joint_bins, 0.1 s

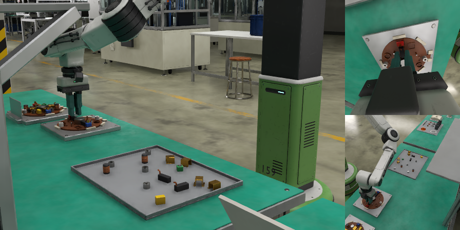R joints -3 51 96 79 -52 -78 9, 629 -341 53, 1 0 -100, -100 2 -1, 15. Torso joints 602. Base. Camera 1264 1003 411, -60 -76 -25, -78 62 -1

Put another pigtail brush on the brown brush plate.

116 130 130 142 128 121 119 59 128 128 128 128
